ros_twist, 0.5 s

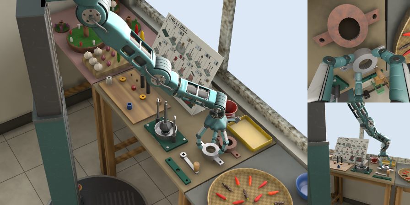R 509 -101 38, -15 -28 -95, -44 -84 32, 59, tips 0 -20 150, 40 23 152, -41 24 152. Base. Camera 38 -1448 1590, 12 72 -68, 99 -17 0

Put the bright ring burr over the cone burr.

twist: {linear: {x: -0.003, y: 0.003, z: 0.072}, angular: {x: 0.00, y: 0.00, z: 0.00}}
gripper: {position: 0.044}
thumb: {thumb_x: 0.000, thumb_y: -0.002, thumb_z: 0.002}
index: {index_x: -0.002, index_y: 0.000, index_z: 0.000}
middle: {middle_x: 0.002, middle_y: 0.002, middle_z: 0.000}
cmd_vel: {linear: {x: 0.000, y: 0.000}, angular: {z: 0.000}}
